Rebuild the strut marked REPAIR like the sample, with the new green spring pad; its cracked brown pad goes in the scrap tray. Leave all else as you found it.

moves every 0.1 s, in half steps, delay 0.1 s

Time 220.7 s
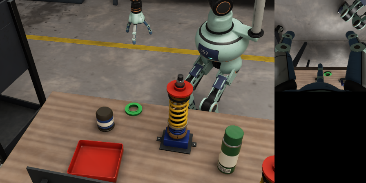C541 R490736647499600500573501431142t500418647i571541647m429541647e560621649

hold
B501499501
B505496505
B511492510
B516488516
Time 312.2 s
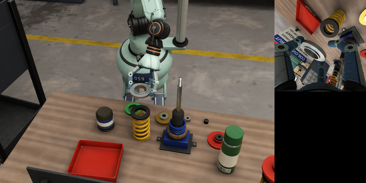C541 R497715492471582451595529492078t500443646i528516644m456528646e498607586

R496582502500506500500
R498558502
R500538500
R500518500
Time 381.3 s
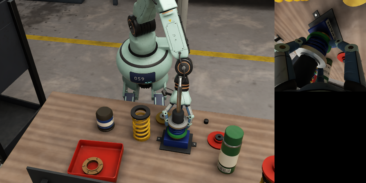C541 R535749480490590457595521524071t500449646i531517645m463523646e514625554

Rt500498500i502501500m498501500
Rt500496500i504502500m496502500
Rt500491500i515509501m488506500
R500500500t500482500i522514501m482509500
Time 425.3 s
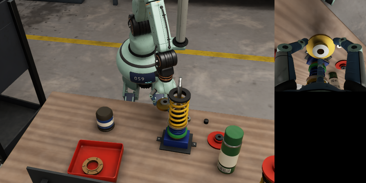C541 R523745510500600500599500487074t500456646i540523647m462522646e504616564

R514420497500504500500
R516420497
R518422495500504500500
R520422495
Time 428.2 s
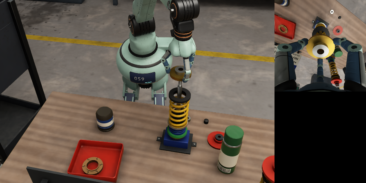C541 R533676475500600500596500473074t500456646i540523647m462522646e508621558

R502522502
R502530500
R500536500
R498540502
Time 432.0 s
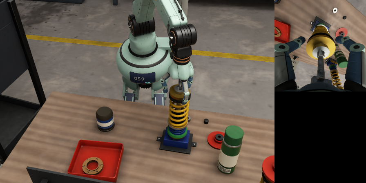C541 R533701475500600500596500473091t500447646i547527647m454527646e508622556

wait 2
R500500500500494500500t500496500i503502500m497501500
R500500500500488500500
R500500500500482500500t500497500
R500498500500478500500
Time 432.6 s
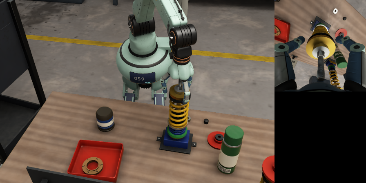C541 R533701475500600500597500478095t500444646i548528647m452528647e508622556

R500498500500472500500
R500500500500466498500
R502500500500464498500
R502500500500466500500
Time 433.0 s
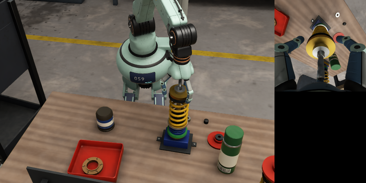C541 R533701475500600500600500502097t500443646i549528647m451528647e508622557

R502500500500466500500
R500500500500466500500
R500498500500466500500
R502498500500466500500
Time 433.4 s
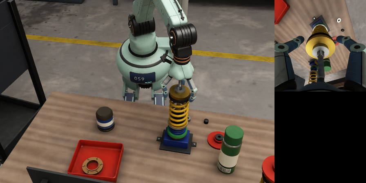C541 R533701475500600500596500529097t500443646i549528647m451528647e508622557

R502500500500470500500
R500500500500476500500
R500500500500482500500
R500502500500488500500
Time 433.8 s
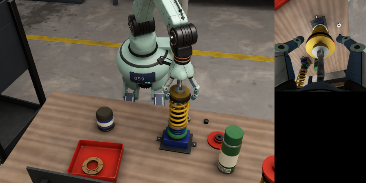C541 R534701475500600500588500547097t500443646i549528647m451528647e508622556

R500512500
R500518502
R496514502
R494506502
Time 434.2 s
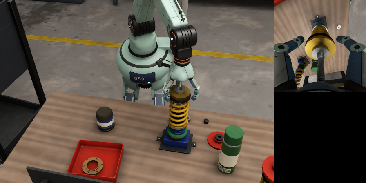C541 R534703475500600500586500551097t500443646i549528647m451528647e508622556

R492500505
R492500505
R492500505
R494500502
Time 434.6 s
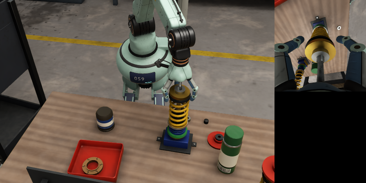C541 R532703476500600500586500551098t500443646i549528647m451528647e508621557

R496500502
hold
hold
R506500496
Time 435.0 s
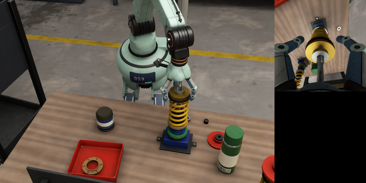C541 R531703476500600500586500551098t500443646i549528647m450529646e507621558

R510500493m502499500
R512498493
R508494495
R502490498m500501500
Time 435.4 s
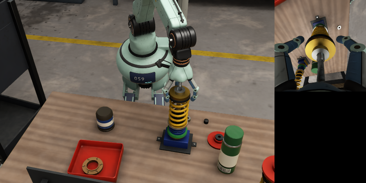C541 R533703475500600500586500551097t500443646i549528647m451528646e508622556

R498486500
R498490500
Rm499500500
hold
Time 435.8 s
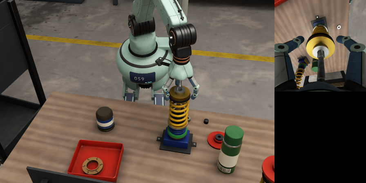C541 R533701475500600500586500551098t500443646i549528647m451528646e508622557

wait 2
R500484500
R500468500
R500462500
R504466498
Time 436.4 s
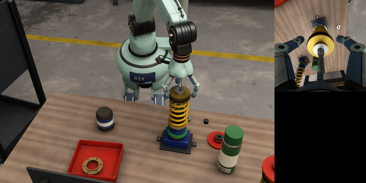C541 R533697475500600500586500551098t500443646i549528647m451528646e508621557

R519474489
R539482479500502500500t500506500i495497500m505497500
R562490472500506500500t500512500i490494500m511494500
R582502468500508500500
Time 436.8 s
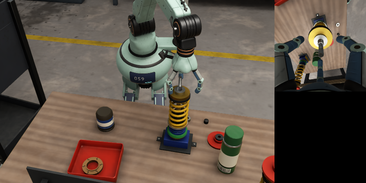C541 R539691472500600500587500550092t500446646i547527647m453527646e512625553

R595522476500512500500t500511500i490494500m510494500
R595540488500516500500t500501500i499499500m501499500
R590556502500518500500t500505499i493496498m507496499
R579570509500520500500t500504500i495498500m504498500
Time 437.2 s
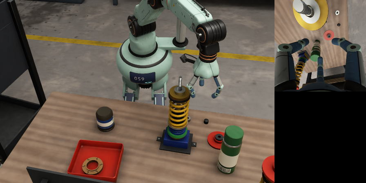C541 R559697468499600500591500541072t500456647i538522647m462522647e523635546

R567584514498522498500
R555592516498524498500t500502500i497498500m503498500
R545596519500524500500t500509498i488493497m512493497
R537598518500522500500t500504499i495497499m505497499
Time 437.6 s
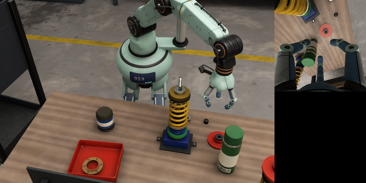C541 R572713470500600500596500527062t500461646i533520647m466519646e528639544

R529602514500522498500t500499501i502501501m498501501
R521604513500520498500
R515606511500516500500
R513606509498514500500i502501500
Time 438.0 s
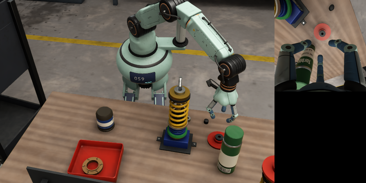C541 R580739474500600500600500509058t500462647i532518647m468518647e534647541

R508596505
R502580502500504498500
R500560502
R500540500
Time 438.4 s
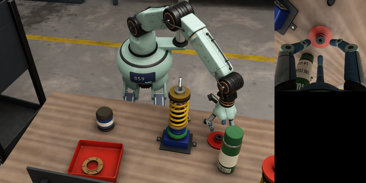C541 R581759475500600500600500503060t500462647i533519647m467519647e537655537

R500518500
hold
hold
R500500500
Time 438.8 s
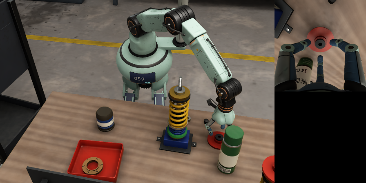C541 R581762475500600500600500503060t500462647i533519647m467519647e537656536

hold
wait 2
R500510498
R500522496
R500532496
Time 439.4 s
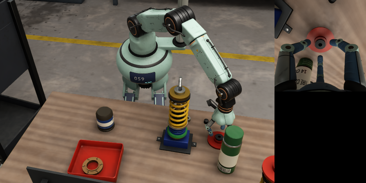C541 R581764475500600500600500503060t500462647i533519647m467519647e538657536

R500534498t500504500i496498500m504498500
R502530500t500505499i495497499m506497499
R500524500t500504500i497498500m503498500
R500514500t500506498i494496498m506496498
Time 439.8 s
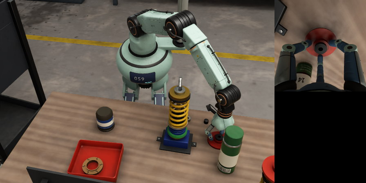C541 R581771474500600500600500503051t500466646i529517646m472517646e539662534

Rt500500501i500500501m499500500
Rm498500501
Rt500503501m502499501
Rt500504500
Rt500505500
Rt500501500i501500500m504498500
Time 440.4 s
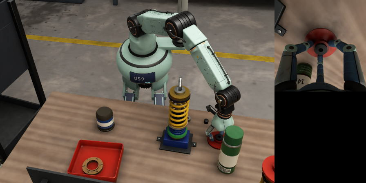C541 R581771474500600500600500503046t500471647i529517647m474515646e539662534

Rm504498500
Rm504498500
Ri500499500m499500500
Rt500507498i492496498m506496498
Rt500512496i485491495m513493495
Rt500516494i480489492m518490492
hold
Ri482489493
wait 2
R500490502
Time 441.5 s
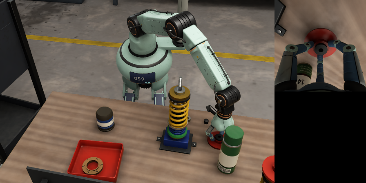C541 R581771474500600500600500503040t500472646i527516646m478513646e539662534

R500474502
R500452500
R500436500500502500500
R500428498
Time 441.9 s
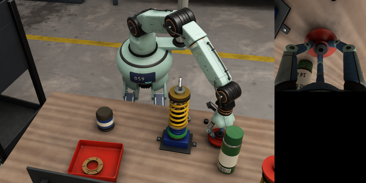C541 R581763474500600500600500503040t500472646i527516646m478512646e538656536

R498428500500502502500
R496428500
R496426500500504500500
R496428500
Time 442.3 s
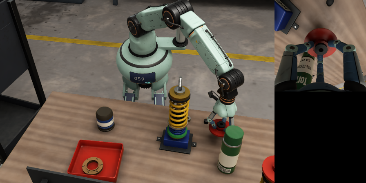C541 R581747474500600500600500501040t500473646i527516646m478513646e535649540

R496430500500504500500
R494430500500506500500
R492428499500506500500
R490428499502506500500i482488492
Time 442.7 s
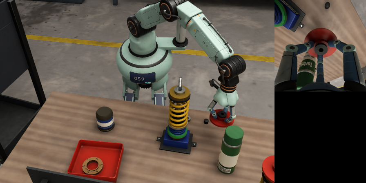C541 R579733474500600499600500497040t500473646i527516646m478513646e533644542

R490428501502506500500
R488430501500506500500
R486430501500506500500
R484428499500508500500
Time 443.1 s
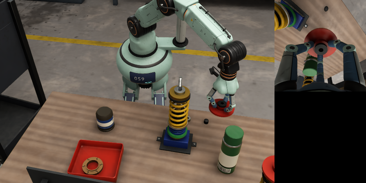C541 R576716475500600500600500492040t500472646i527516646m478513646e529637546

R482432499500508500500
R480432499500508500500
R478432499500506502500
R476432500500506502500
